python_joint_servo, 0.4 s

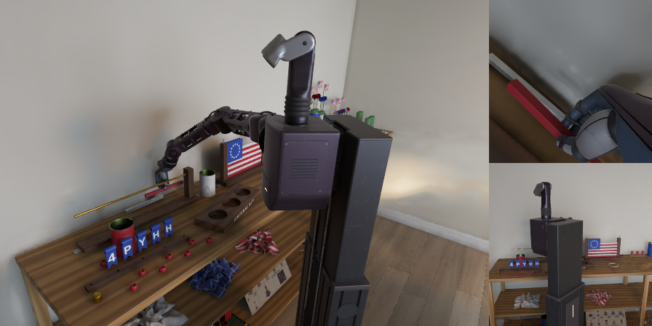R joints 85 67 -124 62 88 -34 48, 481 -530 75, -11 18 -98, 73 -66 -20, 7, tips 14 30 104, 18 50 106, 4 49 104, -10 48 102, -23 47 92. Torso joints 768. Base. Camera 269 754 701, -11 -92 -37, -99 11 3
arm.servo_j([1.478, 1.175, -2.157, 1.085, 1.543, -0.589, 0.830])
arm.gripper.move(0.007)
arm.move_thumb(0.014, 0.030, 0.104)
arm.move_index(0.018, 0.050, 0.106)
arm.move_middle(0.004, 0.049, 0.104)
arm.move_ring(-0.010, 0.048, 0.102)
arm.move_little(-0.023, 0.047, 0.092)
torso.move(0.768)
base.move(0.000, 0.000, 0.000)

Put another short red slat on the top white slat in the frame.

arm.servo_j([1.658, 1.168, -2.114, 1.224, 1.421, -0.810, 0.943])
arm.gripper.move(0.000)
arm.move_thumb(0.013, 0.044, 0.099)
arm.move_index(0.017, 0.039, 0.101)
arm.move_middle(0.003, 0.047, 0.103)
arm.move_ring(-0.010, 0.046, 0.101)
